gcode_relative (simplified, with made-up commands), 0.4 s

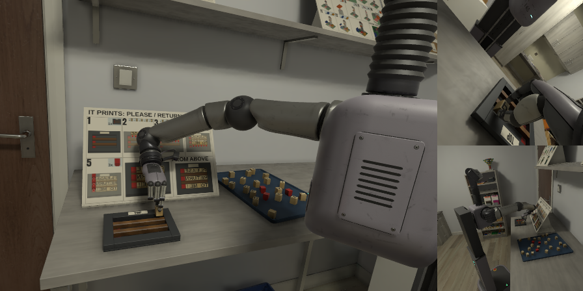R 506 -60 43, -15 11 -98, -78 60 18, 8, tips 13 25 104, 13 52 105, 6 38 52, -8 36 47. Base. Camera 74 439 379, 46 -86 -23, -86 -49 10

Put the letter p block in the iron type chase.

G91 G1 X-4.1 Y-0.1 Z-10.1 A-4.7 B-6.0 C0.3 S0.0
